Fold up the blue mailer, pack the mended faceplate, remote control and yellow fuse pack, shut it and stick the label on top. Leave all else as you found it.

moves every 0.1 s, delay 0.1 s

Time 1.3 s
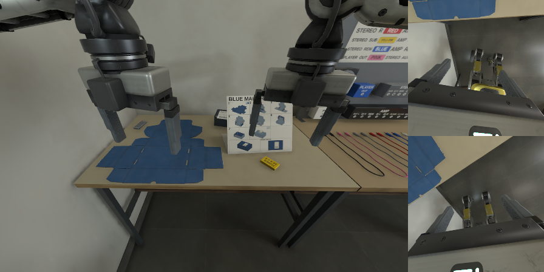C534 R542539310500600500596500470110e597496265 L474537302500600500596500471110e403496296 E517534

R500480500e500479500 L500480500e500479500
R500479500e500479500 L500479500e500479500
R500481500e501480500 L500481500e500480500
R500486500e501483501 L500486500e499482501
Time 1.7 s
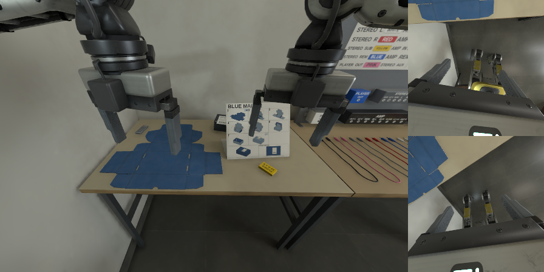C534 R542540310500600500596500470110e597496265 L474537302500600500596500471110e403496296 E517534

Re501491501 L500494500
hold
R500500500
hold
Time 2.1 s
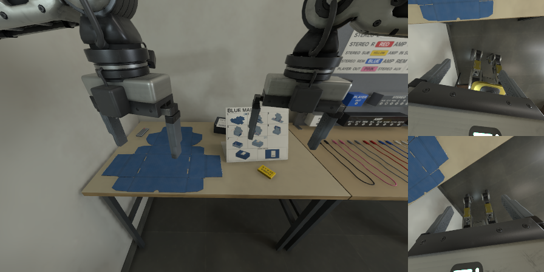C534 R542541310500600500596500470110e597497265 L474539302500600500596500471110e403496296 E517534

hold
hold
B505500497
B516500490
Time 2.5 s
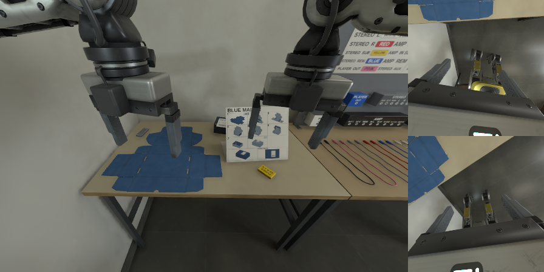C534 R542541310500600500596500470110e598497266 L474539302500600500596500471110e403496296 E517534

B530500482
B542499475
R502501502 B551498469
B557498464
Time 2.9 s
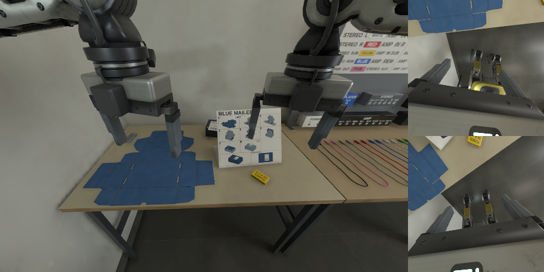C534 R542541310500600500596500470110e598496265 L474539302500600500596500471110e403496296 E517534

B561498462
B562498462
B559498464
B553498467
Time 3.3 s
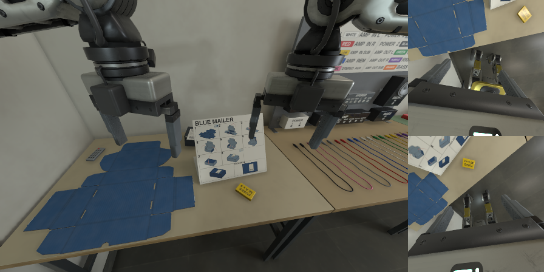C534 R542541310500600500596500470110e596496263 L474539302500600500596500471110e401496291 E517534

B545499472
B535499478
B523500486
R499499499 B510500494
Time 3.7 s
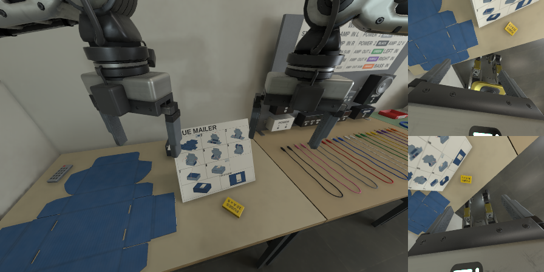C534 R542541310500600500596500470110e597496264 L474539302500600500596500471110e402496294 E517534

B501500503
B498500514
B498500524
R499500501 B499500533
